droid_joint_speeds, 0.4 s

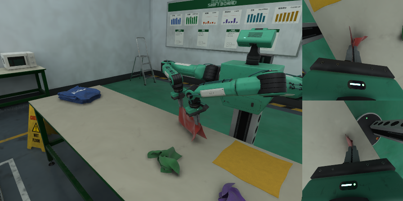R joints 113 88 -116 141 102 -90 -9, 299 -347 953, -22 11 -97, -85 47 24, 2. L joints 104 -7 -108 91 118 -77 -30, 416 -146 935, -21 12 -97, 85 -47 -24, 3. Torso joints 607. Base. Camera 1298 297 1459, -67 -64 -37, -69 72 0

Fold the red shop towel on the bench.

[0.04, -0.21, 0.07, -0.03, 0.17, -0.04, -0.16, 1.00, 0.15, 0.23, 0.02, 0.38, 0.12, 0.11, 0.40, 1.00, 0.000, 0.000, 0.000, 0.000]
